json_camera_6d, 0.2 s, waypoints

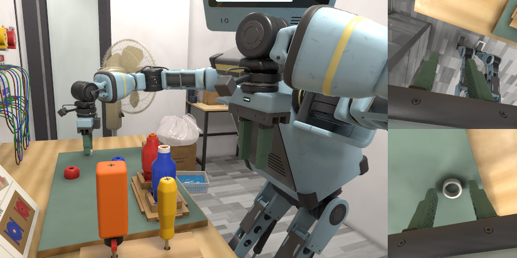R -384 71 1014, -4 97 25, -20 -26 95, 46. L 107 51 507, -4 97 25, -45 -24 86, 39. Base. Camera 383, 5 -97 -25
{"right": {"position": [-0.384, 0.071, 1.014], "rotation": [-0.979, 0.011, -0.201, -0.198, -0.257, 0.946], "gripper": 0.046}, "left": {"position": [0.107, 0.051, 0.507], "rotation": [-0.894, 0.083, -0.441, -0.447, -0.243, 0.861], "gripper": 0.039}, "base": [0.000, 0.000, 0.000]}

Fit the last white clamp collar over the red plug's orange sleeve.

{"right": {"position": [-0.384, 0.079, 1.016], "rotation": [-0.979, 0.010, -0.202, -0.198, -0.256, 0.946], "gripper": 0.046}, "left": {"position": [0.107, 0.051, 0.507], "rotation": [-0.894, 0.083, -0.441, -0.447, -0.243, 0.861], "gripper": 0.039}, "base": [0.000, 0.000, 0.000]}
